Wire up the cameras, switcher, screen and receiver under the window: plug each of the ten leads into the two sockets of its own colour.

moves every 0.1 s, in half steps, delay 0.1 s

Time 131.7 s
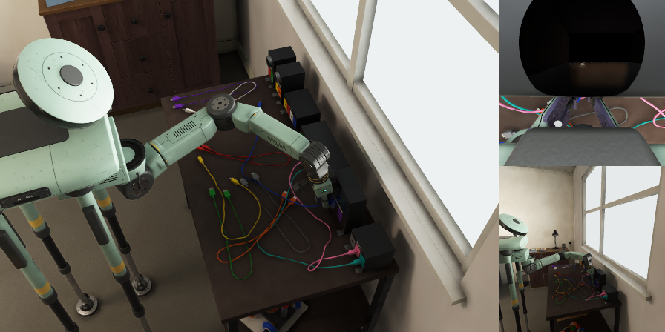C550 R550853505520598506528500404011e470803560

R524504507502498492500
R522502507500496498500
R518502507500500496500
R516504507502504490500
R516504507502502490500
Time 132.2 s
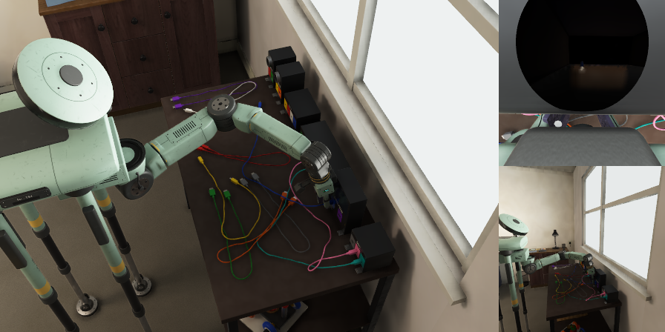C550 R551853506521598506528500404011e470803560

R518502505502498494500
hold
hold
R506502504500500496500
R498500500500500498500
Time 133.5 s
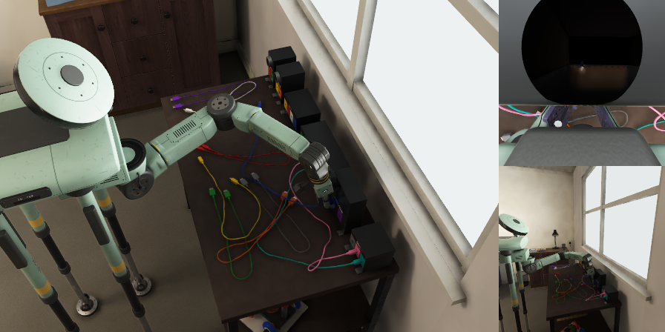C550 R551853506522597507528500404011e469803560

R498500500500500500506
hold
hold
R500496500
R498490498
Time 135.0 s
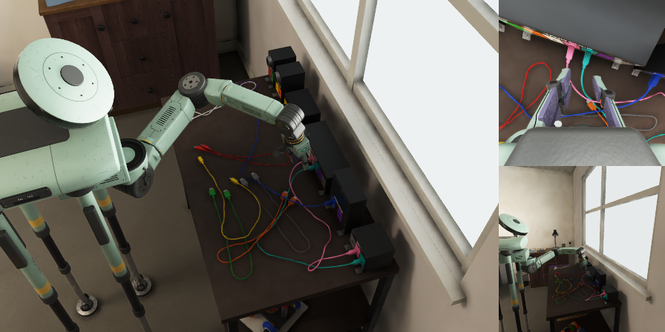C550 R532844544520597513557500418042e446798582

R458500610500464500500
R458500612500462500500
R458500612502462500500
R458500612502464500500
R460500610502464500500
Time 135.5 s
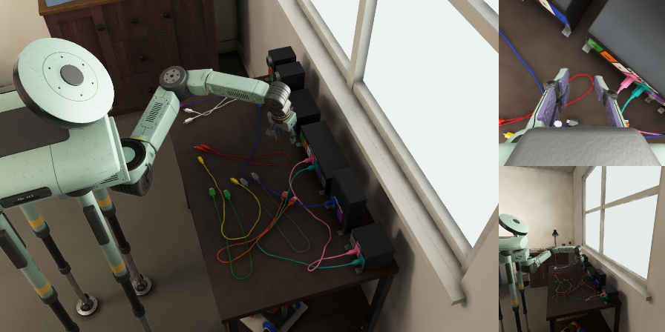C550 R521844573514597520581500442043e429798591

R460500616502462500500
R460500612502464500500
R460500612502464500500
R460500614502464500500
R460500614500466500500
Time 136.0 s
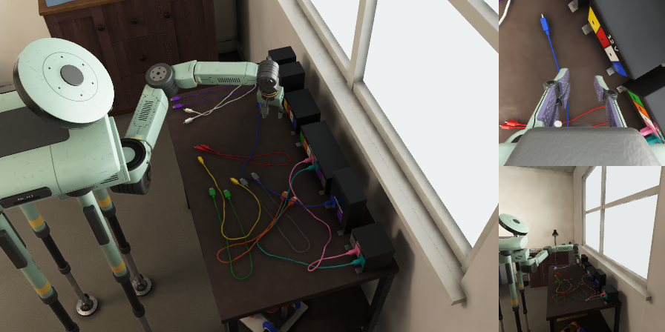C550 R510844604507597524596500473043e417798594

R462504610502470500500
R464514603502478500500e482516507
R469520583502488500500
R480524553
R491518526
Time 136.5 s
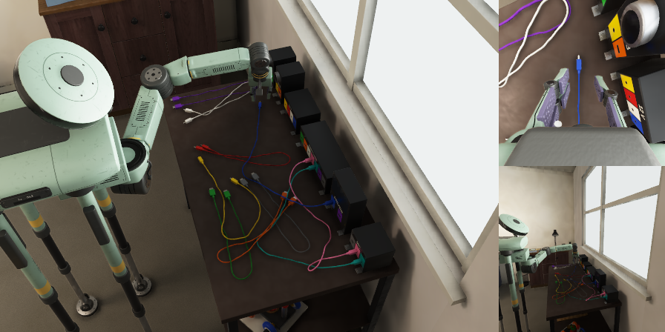C550 R500847629502597525600500493043e412800596

R496510508
hold
R500500500
hold
hold
R500508500494500500480
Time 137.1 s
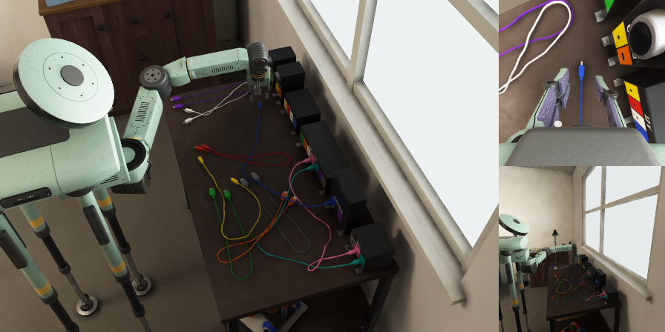C550 R500849631502597526600500492043e411802597

R500518500488500500500
R500534502482500501500
R500546502480502503500
R500550502486502503500
R502546500
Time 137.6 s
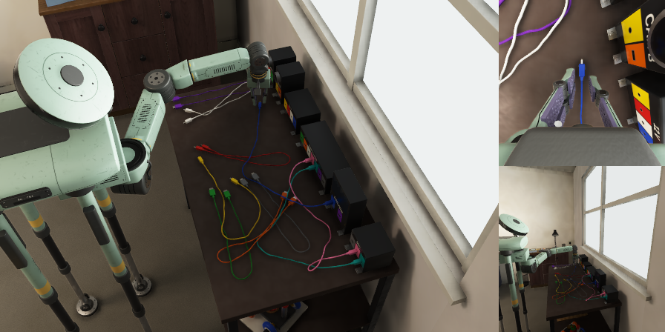C550 R500857632501599513600500492023e413806597

R500534500
R500520500
R500508500
hold
R500500500
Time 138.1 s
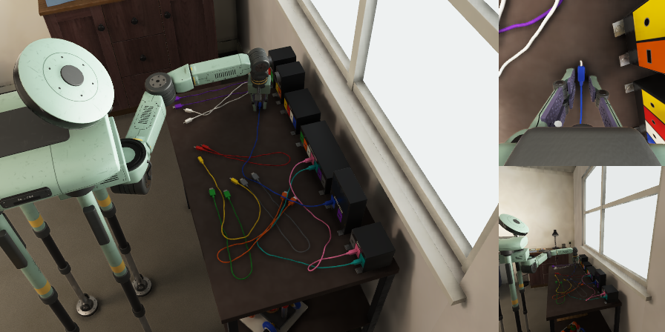C550 R500863632501599512600500491023e413810598

R500500500500500500477
hold
R500502500
hold
hold
hold
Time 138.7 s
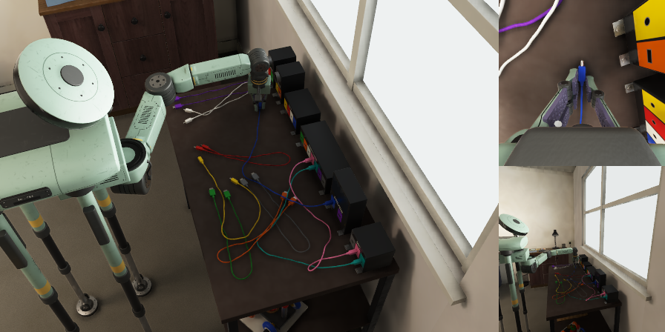C550 R500864632501599512600500491012e413810598

hold
hold
hold
hold
R500480500
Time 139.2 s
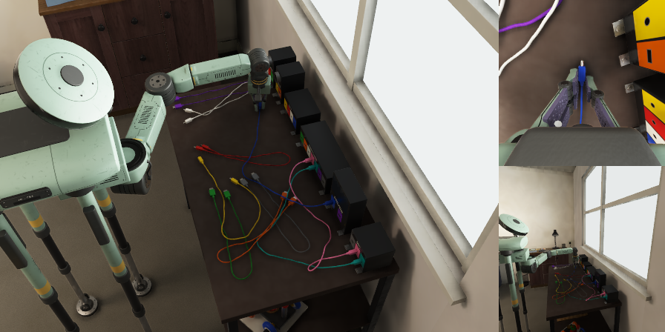C550 R500864632501599512600500491011e413810598

R498456498500502500500
R498426490500516498500
R495410476500532500500
R492428452500550500500
R493462428500562500500
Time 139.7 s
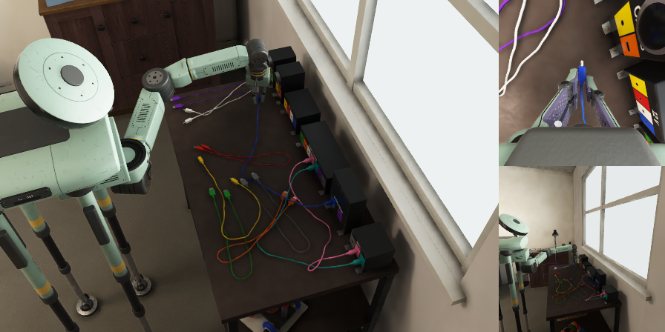C550 R499850629503599512598500480011e412803597

R499490420500568500500
R507500420500570502500
R519506423498570502500
R531508429498570500500
R544508436498568500500
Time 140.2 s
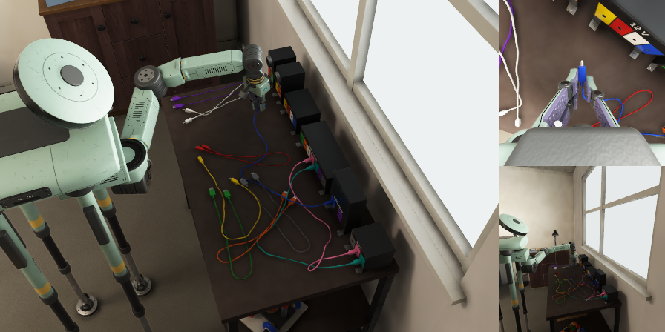C550 R500845609509599509568501427011e406802597

R556510442500564500500
R566524457500544498500
R571536473500522498500
R558534490500508500500
R534522501
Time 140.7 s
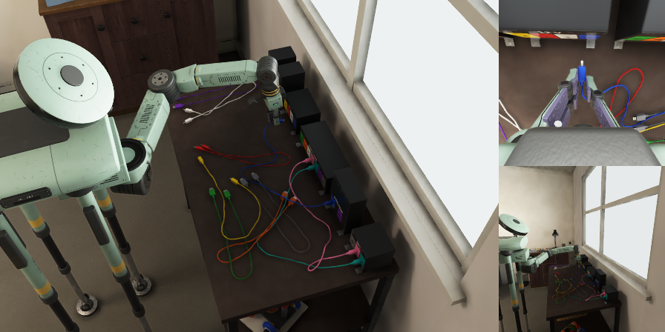C550 R516850597512599503528500404011e419806596

R514510503
R504504502
hold
hold
hold
R508498502
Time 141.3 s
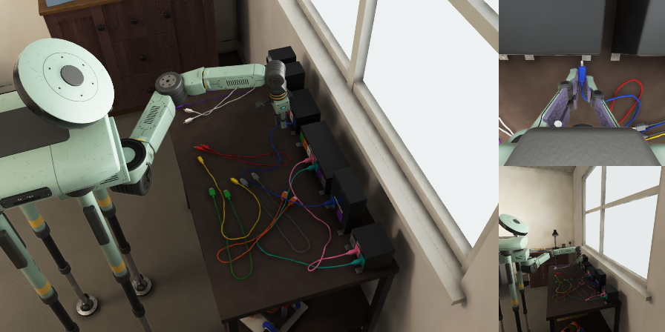C550 R520853597512599504527500404011e424808595

R516498501
R518500503500500498500
R516500505
R514500505502500498500
R516500503502500496500
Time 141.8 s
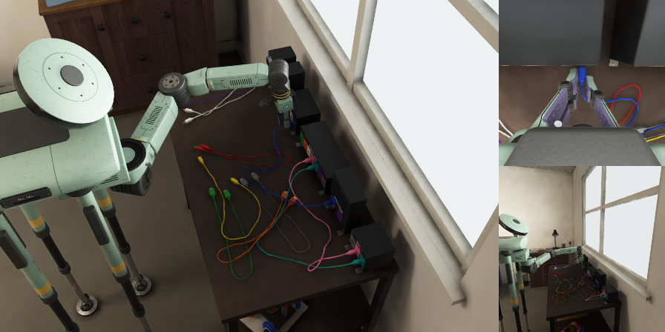C550 R523853597512599503527500404011e426808594

R518502505504500492500
R522502507504502488500
R522502507502500492500
R520500505500496498500
R518500505502500496500
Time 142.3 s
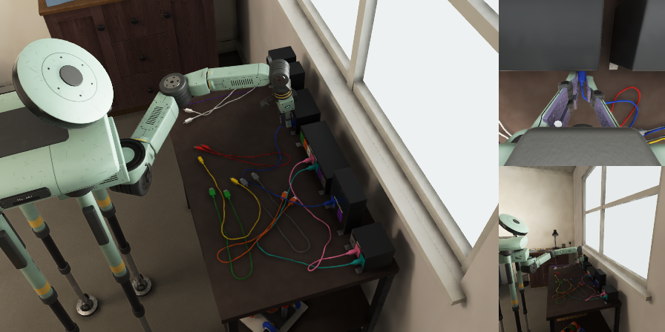C550 R525853598513599504527500404011e427808593

R518502505504504490500
R518502505504502488500
hold
R518502505502498492500
hold
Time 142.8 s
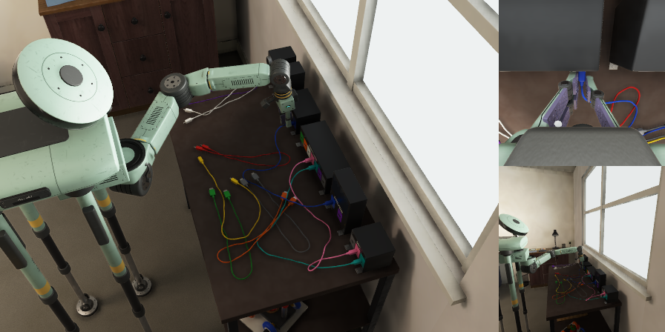C550 R525853598513599504527500404011e428808593

hold
R508500502502500496500
R498500500500500498500
R496500500
R498500500500500500500
hold
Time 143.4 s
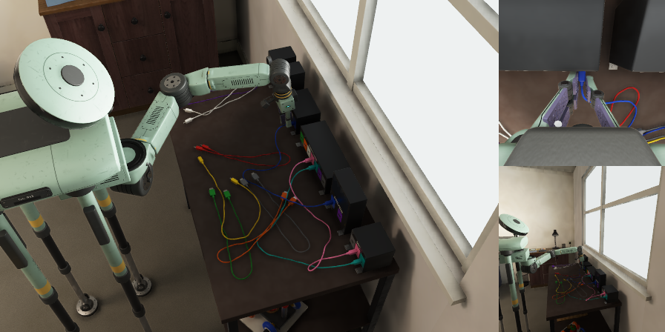C550 R525853598514599503528499404011e427808594

hold
R498500500500500500510
R498500500500500500506
hold
hold
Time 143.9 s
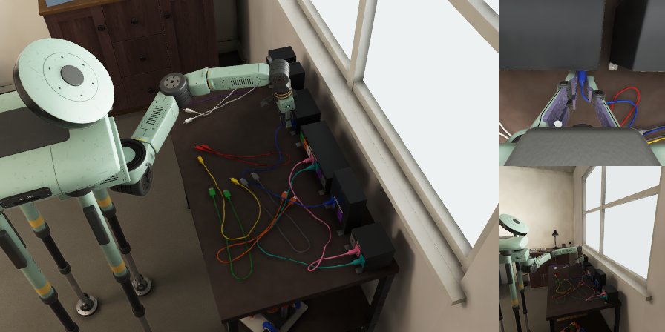C550 R525853598514599504528500404017e427808593

R498498500
R498492500
R492482500
R466466501500494500500e472492509
R438454504500484500500
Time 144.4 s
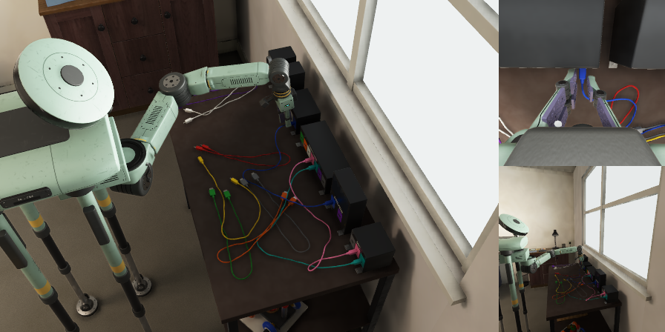C550 R524851598514599504528500404017e426807594

R422468503500460498500
R424492499500438498526
R432502499500426500500
R438504498500422500500
R444504500502422500500
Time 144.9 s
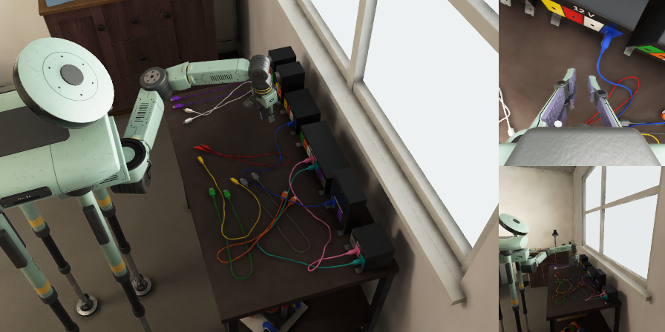C550 R506845598512599510564499423023e410803597

R446504502502422500500
R448502502502422500500
R450504504502424500500
R452504508502422500500
R452504510502422500500
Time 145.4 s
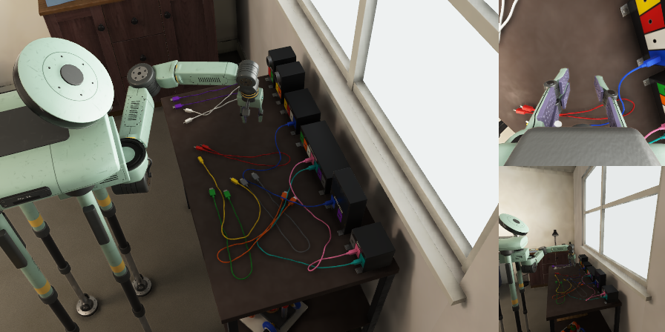C550 R491846598503598518599499485043e400799597

R451502514502422500500
R449502516502422502500
R447502518502422502500
R449504518500424502500
R447504522502422502500
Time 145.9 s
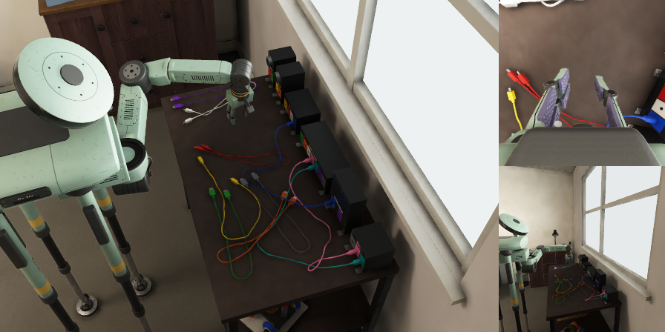C550 R478847602490598518584499554043e394795596

R447502524502422504500
R443502526500422504500
R441504528500424502500
R437504528500422502500
R435502529500422504500
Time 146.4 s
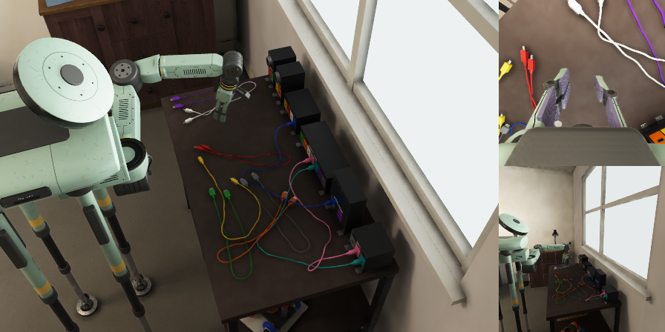C550 R463848608479597506528500596043e386793595

R431502529500422504500
R425504529500424504500
R419504527498436502500
R417504525498450502500
R433502517500470502500e447508484
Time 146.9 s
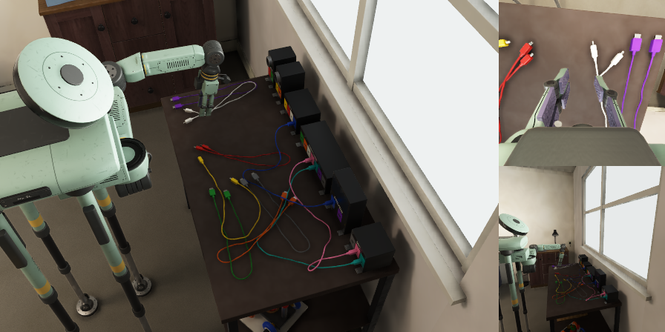C550 R443849616477597490461500592043e372792592

R458500508e468506489
R480500503
hold
hold
hold
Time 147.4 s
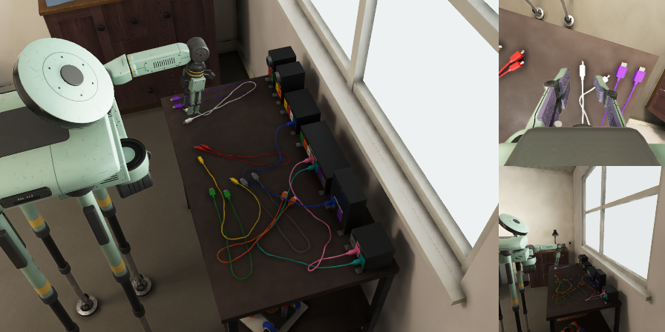C550 R433849618478597487449500586043e364793589

hold
R500508500502498496481
R500516502506498490500
R498532502509498486500
R496546502511496482500
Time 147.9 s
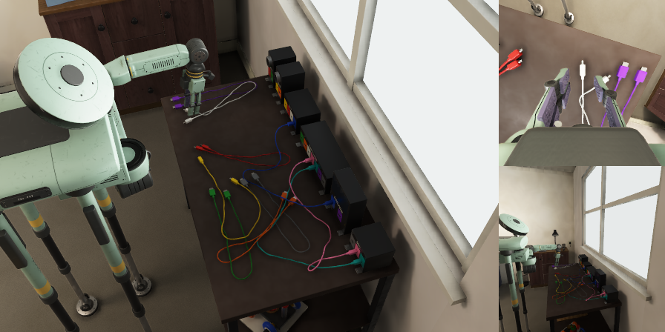C550 R433851618481598489448500586040e362794588

R498550502
R500546500502500494500
R502532500
R500520500
R500510500
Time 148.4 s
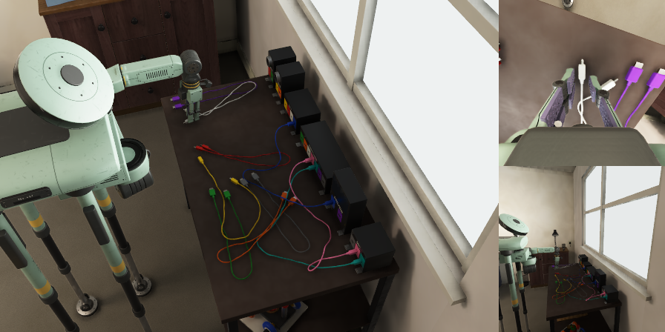C550 R433862618490599493447500585024e356800587

hold
hold
R500500500500500500476
hold
hold
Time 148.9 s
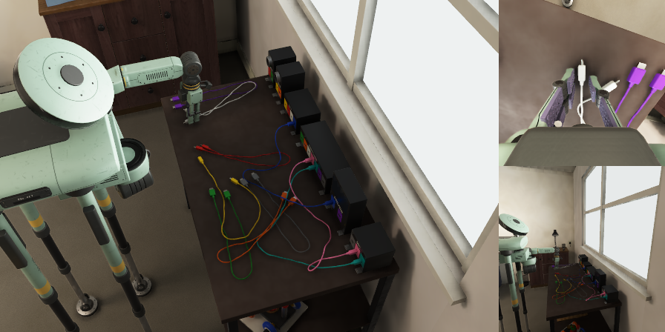C550 R433864618490599493447500585023e355801587

hold
hold
hold
hold
hold
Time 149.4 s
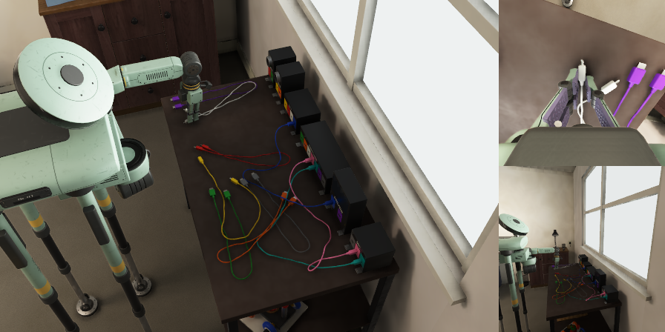C550 R433864618490599493447500585012e355801587

hold
hold
R500478500
R502454498500502500500
R518426487500512500500
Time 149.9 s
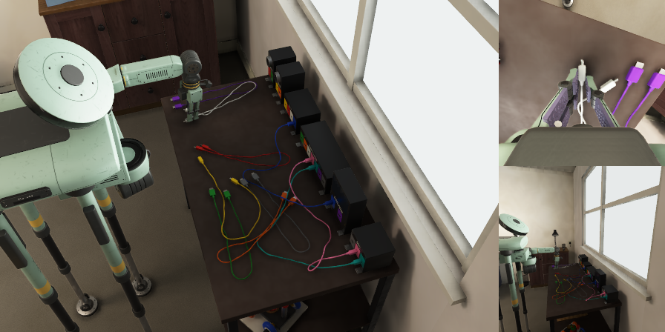C550 R433861618490599494447500585011e356800587

R537414475500524500500
R558432460500546502500
R572462449500564502500
R576486443500572500500
R570496443500574500500
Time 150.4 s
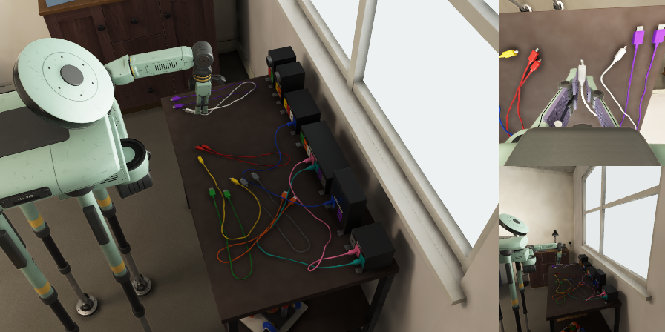C550 R446845609488599498484500599011e365792589

R566500445500574498500
R566502445500576500500
R562502448498574500500
R562502446498574500500
R560502448500574498500
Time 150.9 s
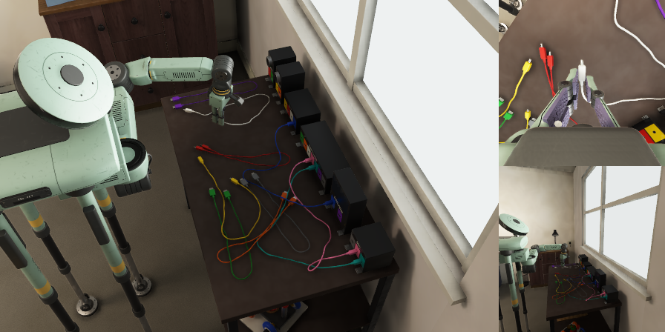C550 R464845594489599506550500586011e379794594

R558502448500576498500
R556502450500576500500
R554502454500574500500
R554502454500574500500e544488498
R552500458500574498500e542482494
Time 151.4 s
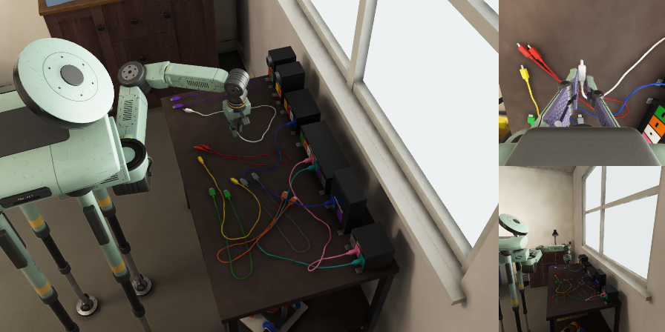C550 R479845581496599512594500534011e394796596

R552500460500574498500e542498498
R553502462498576500500
R553502466500574500500
R553502466500576498500
R553502468500576498500
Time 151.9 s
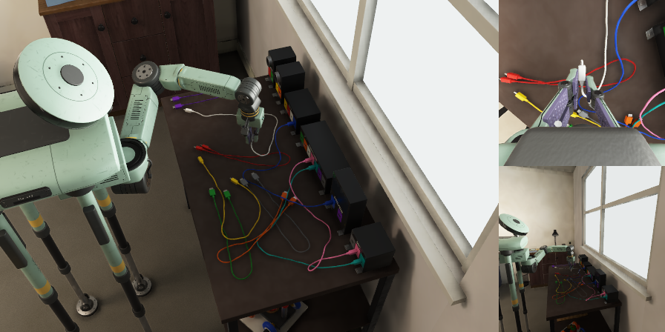C550 R493846571504599512594500466011e406796596

R555502470500576500500
R557502472500576500500
R561502474500572498500
R571504471500568498500
R583510469500562500500
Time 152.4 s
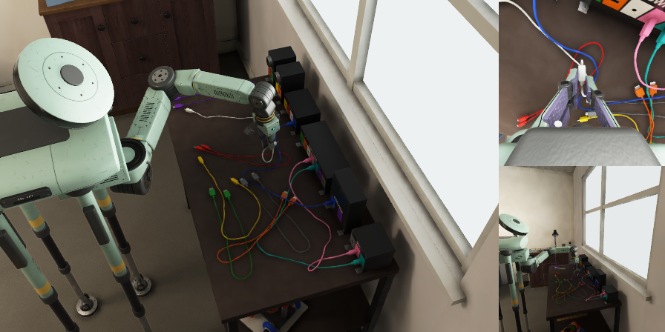C550 R509846563511599506551499414011e419801595

R587522475502540500500
R585530485502520498500
R564530496
R538524503
R514512505
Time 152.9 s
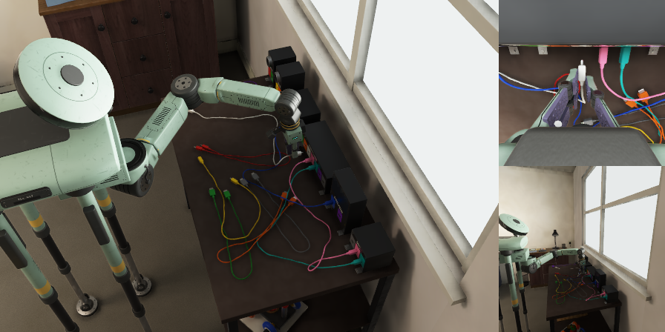C550 R529852559512599503527500404011e438805589

hold
R500500500
hold
R500500500
hold
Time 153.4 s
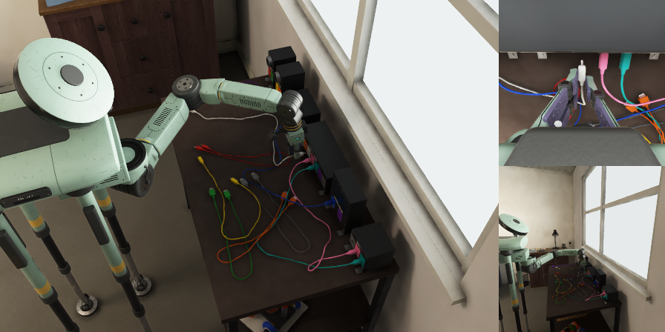C550 R530853559512599504527500404011e439806588

hold
hold
R510500504
R518500505
R520500505
R516500505
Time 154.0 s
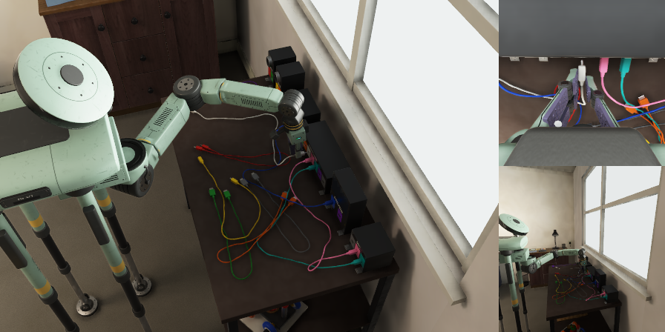C550 R532853560512599503528500404011e440806587

R514500505500500498500
R518500505502500494500
R520504505502500490500
R522504507504502490500
R522504505502500494500
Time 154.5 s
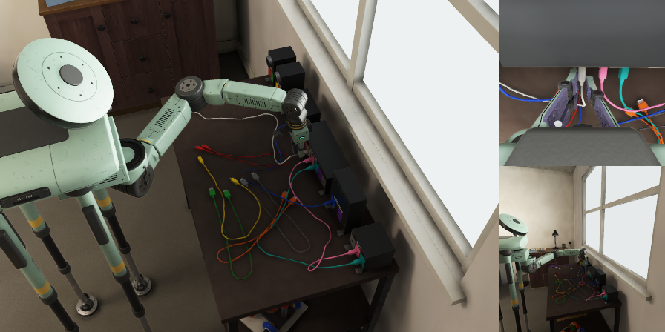C550 R534853561513599504527500404011e442806586

R518502503500496500500
R518502505500500496500
R518504505502504490500
hold
R518502505500500494500
